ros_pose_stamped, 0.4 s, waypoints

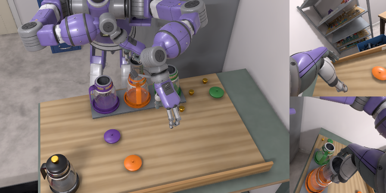R 340 181 253, 1 0 -100, 9 100 0, 52, tips 15 13 124, 24 81 125, 6 80 125, -10 42 57. L 621 301 251, 0 0 -100, -82 -58 0, 86, tips 15 4 124, 24 -97 125, 6 -97 125, -10 -40 66. Base. Camera 1325 257 1125, -67 -3 -74, -4 100 0
right_pose: {position: {x: 0.3397, y: 0.1814, z: 0.2535}, orientation: {x: 0.046, y: 0.999, z: 0.002, w: 0.003}}
right_gripper: {position: 0.0524}
right_thumb: {thumb_x: 0.0152, thumb_y: 0.0130, thumb_z: 0.1241}
right_index: {index_x: 0.0241, index_y: 0.0808, index_z: 0.1254}
right_middle: {middle_x: 0.0060, middle_y: 0.0801, middle_z: 0.1254}
right_ring: {ring_x: -0.0100, ring_y: 0.0420, ring_z: 0.0573}
left_pose: {position: {x: 0.6215, y: 0.3013, z: 0.2510}, orientation: {x: -0.888, y: 0.459, z: 0.000, w: 0.002}}
left_gripper: {position: 0.0855}
left_thumb: {thumb_x: 0.0146, thumb_y: 0.0038, thumb_z: 0.1242}
left_index: {index_x: 0.0241, index_y: -0.0967, index_z: 0.1254}
left_middle: {middle_x: 0.0063, middle_y: -0.0967, middle_z: 0.1254}
left_ring: {ring_x: -0.0099, ring_y: -0.0398, ring_z: 0.0655}
base: {forward: 0.0000, left: 0.0000, turn_left: 0.000}

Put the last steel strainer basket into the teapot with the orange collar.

right_pose: {position: {x: 0.3391, y: 0.1803, z: 0.2415}, orientation: {x: 0.045, y: 0.999, z: 0.010, w: 0.007}}
right_gripper: {position: 0.0380}
right_thumb: {thumb_x: 0.0150, thumb_y: 0.0192, thumb_z: 0.1243}
right_index: {index_x: 0.0236, index_y: 0.0762, index_z: 0.1245}
right_middle: {middle_x: 0.0060, middle_y: 0.0763, middle_z: 0.1247}
right_ring: {ring_x: -0.0099, ring_y: 0.0411, ring_z: 0.0579}
left_pose: {position: {x: 0.6217, y: 0.3016, z: 0.2506}, orientation: {x: -0.888, y: 0.459, z: 0.000, w: 0.002}}
left_gripper: {position: 0.0856}
left_thumb: {thumb_x: 0.0147, thumb_y: 0.0029, thumb_z: 0.1242}
left_index: {index_x: 0.0241, index_y: -0.0969, index_z: 0.1254}
left_middle: {middle_x: 0.0062, middle_y: -0.0975, middle_z: 0.1253}
left_ring: {ring_x: -0.0099, ring_y: -0.0401, ring_z: 0.0651}
base: {forward: 0.0000, left: -0.0001, turn_left: 0.000}
